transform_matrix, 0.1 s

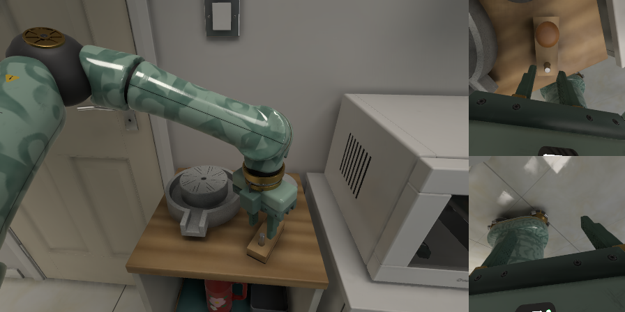R 422 -288 605, -23 0 -97, 0 -100 0, 110. L 522 172 878, 8 -2 -100, -23 -97 0, 36. Base. Head 32 30. Camera 221 48 1231, 73 46 -51, 53 -85 0
right matrix: 0.974 0.001 -0.225 0.422 0.002 -1.000 0.004 -0.288 -0.225 -0.004 -0.974 0.605; gripper: 0.110
left matrix: 0.971 -0.226 0.076 0.522 -0.225 -0.974 -0.019 0.172 0.078 0.001 -0.997 0.878; gripper: 0.036
base: 0.000 0.000 0.000
head: 0.563 0.532

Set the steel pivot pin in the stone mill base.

left matrix: 0.971 -0.226 0.079 0.522 -0.225 -0.974 -0.020 0.171 0.081 0.001 -0.997 0.853
